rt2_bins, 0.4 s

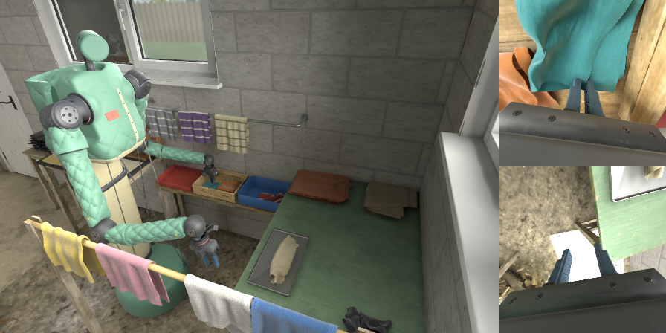R 796 -322 938, 24 0 -97, 97 0 24, 40. L 242 607 627, -1 9 -100, -96 29 3, 8. Base. Camera 1348 -1052 1974, -36 77 -53, 92 39 -6

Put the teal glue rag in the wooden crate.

0 128 128 128 128 128 128 162 128 127 129 127 125 128 172 128 128 128
